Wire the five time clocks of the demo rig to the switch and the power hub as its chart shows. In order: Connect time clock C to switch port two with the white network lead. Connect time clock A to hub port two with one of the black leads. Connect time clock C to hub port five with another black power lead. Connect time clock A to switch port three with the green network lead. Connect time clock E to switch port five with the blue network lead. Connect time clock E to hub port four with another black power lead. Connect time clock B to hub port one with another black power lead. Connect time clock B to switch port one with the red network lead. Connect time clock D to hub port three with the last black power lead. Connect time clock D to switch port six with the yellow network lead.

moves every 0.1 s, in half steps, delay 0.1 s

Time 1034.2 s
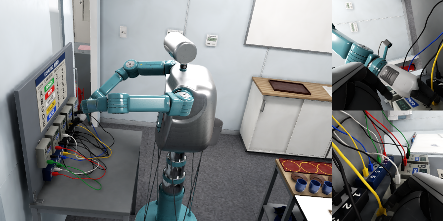C527 R383738636428570502498500400001t516536624i517559625m506545563e461666702 L394711625424558530463500407013t515473624i515433626m506456574e462648541

R500498500t500499500i500501500 L492510465501472497500
R503496501t500499500i500501500 L492508465498472496500
R507494501t500498500i500502500 L495508466498470496500
R518486499t499492500i499506500m500500502 L498506462501470497500
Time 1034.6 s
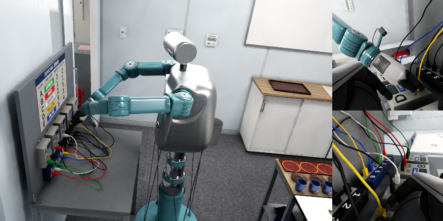C527 R383738636428570502497501400005t517534624i517562625m506545563e461667703 L392713617421560513483500401013t515473624i515433626m506456574e463649537

R532478501i499508500m500498504 L499508460501470497500
R532470508500508500500i499505500m500497505 L501506461499472498500
R522464520500520500500i499500500m500499507 L503508460499472498500
R515462531500528500500m500500506 L505506459501470497500
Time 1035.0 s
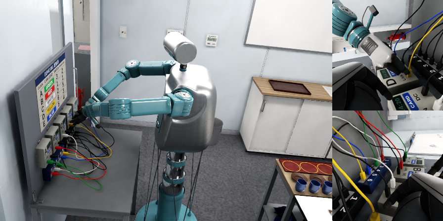C527 R388733637428570504495501400015t516526624i516569625m506543567e464669710 L392714608421561496505500400013t515473624i515433626m506456574e465650533

R509464534501532502500m500502504 L506506458501470497500
R512470530501532502500m500500502 L508506457501472497500
R514476526501532502500m500501502 L510506456501472497500
R518482520501534502500 L513504454501470497500e508498486
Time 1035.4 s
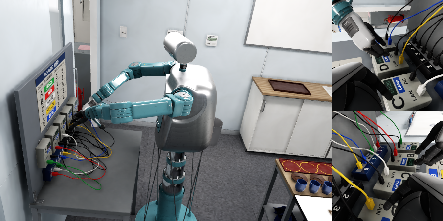C527 R392725645431569522470501404015t516526624i515568625m506543573e468674718 L394716597426563478529501404013t515473624i515433626m506456574e468653528

R520486516501534502500 L515504453501470497500
R524490514501532502500 L516502455501470497500
R526494513501532502500 L519504455501470497500
R527496512501534502500 L521502454499472498500
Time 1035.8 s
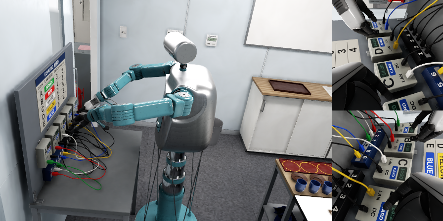C527 R396722649437568536451500413015t516526624i515568625m506544574e469677717 L397716588432565464547501412013t515473624i515433626m506456574e469652525

R530496513501534502500 L522502454501472497500
R534498513501534502500 L525500454501470497500
R536498512501532502500 L526500456501470497500
R538500507503528501500 L527500458501472497500e508498489
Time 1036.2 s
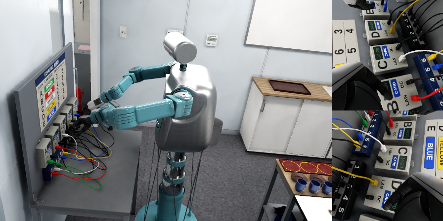C527 R403721652447568551431500428015t516526624i515568625m506544574e469680714 L402717577443566451565500424013t515473624i515433626m506456574e472653522

R538500498502524499500 L528502460502474499500e507498492
R535500485500514500500 L529500470500484500500
R529500477 L528498485
R516502484502502499500 L519498494
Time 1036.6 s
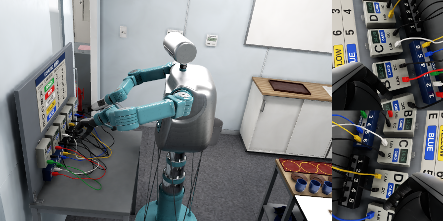C527 R411721652456567559420500440015t516526624i515568625m506544574e468683709 L408717569452567443577500436013t515473624i515433626m506456574e474653519

hold
hold
R500500500
hold
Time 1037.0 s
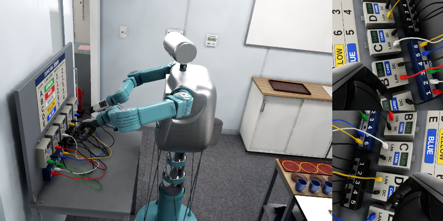C527 R413721650457567560419500441015t516526624i515568625m506544574e468684707 L411717568452567443577500436013t515473624i515433626m506456574e475653517

hold
hold
hold
hold
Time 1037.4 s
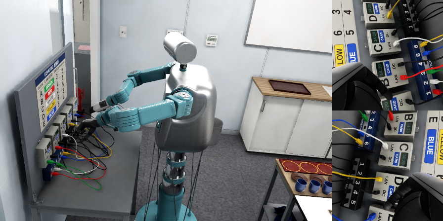C527 R413721650456567560419500441015t516526624i515568625m506544574e468684707 L411717568452567443577500436013t515473624i515433626m506456574e475653517

hold
hold
hold
hold
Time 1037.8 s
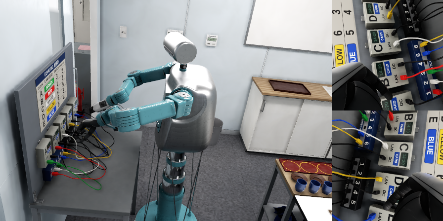C527 R413721650456567560419500441015t516526624i515568625m506544574e468684707 L411717568452567443577500436013t515473624i515433626m506456574e475653517

done
